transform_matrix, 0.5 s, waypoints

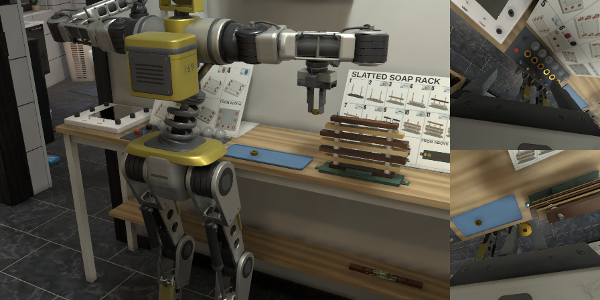R 285 -313 198, 0 0 -100, -12 -99 0, 25. L 320 380 315, 0 0 -100, 48 -88 0, 110. Base. Camera -1189 -851 670, 80 47 -36, 50 -87 -4
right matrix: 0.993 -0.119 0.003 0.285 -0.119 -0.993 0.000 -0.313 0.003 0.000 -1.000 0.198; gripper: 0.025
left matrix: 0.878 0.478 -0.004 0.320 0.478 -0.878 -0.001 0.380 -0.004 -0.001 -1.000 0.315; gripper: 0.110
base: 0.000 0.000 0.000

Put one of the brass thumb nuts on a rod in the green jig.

right matrix: 1.000 -0.004 0.001 0.261 -0.004 -1.000 -0.004 -0.381 0.001 0.004 -1.000 0.223; gripper: 0.019
left matrix: 0.878 0.478 -0.004 0.320 0.478 -0.878 0.000 0.380 -0.003 -0.002 -1.000 0.315
